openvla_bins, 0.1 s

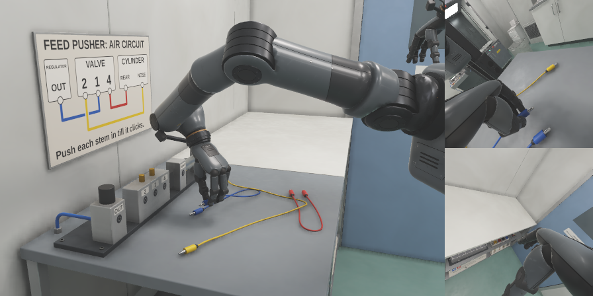R 631 -277 1228, 0 97 26, -14 -26 96, 96, tips 17 -13 122, 29 106 124, 6 107 125, -18 107 121. L -33 124 977, -2 96 28, -70 -21 68, 6, tips 17 -36 123, 25 -59 125, 6 -57 124, -13 -41 57. Base. Camera 430, 0 -97 -26

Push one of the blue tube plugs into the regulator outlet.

128 128 128 128 128 128 255 128 128 128 128 128 128 128 128 128 128 128 128 124 123 115 126 147 134 0 128 128 128 128 128 128 128 128 128 128 127 127 128 128 128
